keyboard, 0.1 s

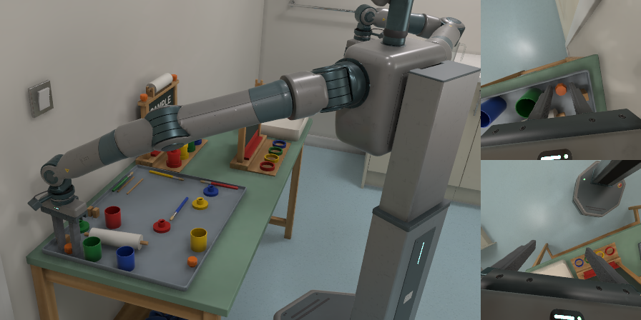R 498 561 1860, 0 100 1, -76 0 -65, 128. L -453 888 1115, 0 100 1, -91 0 42, 43. Base. Camera 1671, 3 46 89, 100 -6 0

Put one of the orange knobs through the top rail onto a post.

L> w1 x40
